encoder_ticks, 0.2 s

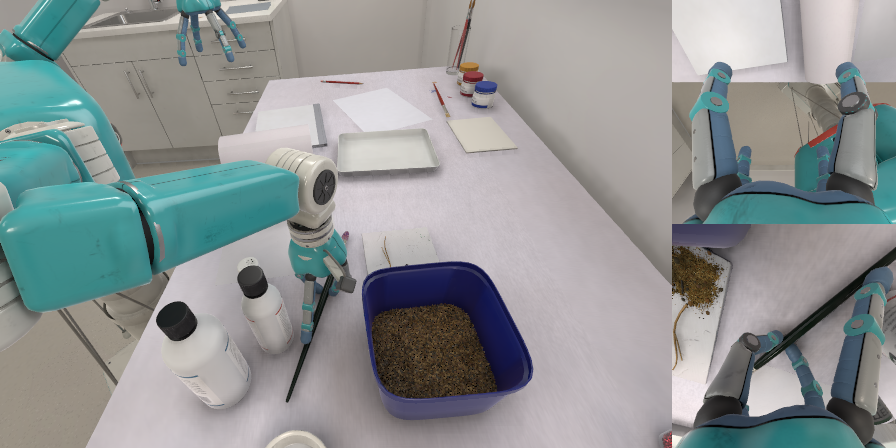R joints 91 128 -105 126 -85 68 73, 263 -542 14, 2 -3 -100, -51 86 -4, 9, tips 0 -11 124, 92 0 112, 0 12 124, -94 0 111. L joints 128 26 -76 72 -59 99 -14, 417 -36 262, 0 0 -100, 0 -100 0, 126, tips 0 73 123, 73 0 123, 0 -73 123, -73 0 123. Torso joints 288. Camera 88 -803 444, 46 57 -68, 72 -69 -8
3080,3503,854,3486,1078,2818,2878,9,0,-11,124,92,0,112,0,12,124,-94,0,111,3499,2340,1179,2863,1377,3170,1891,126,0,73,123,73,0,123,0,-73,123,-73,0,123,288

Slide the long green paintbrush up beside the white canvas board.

3080,3503,852,3486,1076,2816,2879,0,0,-7,121,93,0,112,0,6,120,-93,0,112,3499,2340,1179,2863,1378,3170,1892,126,0,73,123,73,0,123,0,-73,123,-73,0,123,288
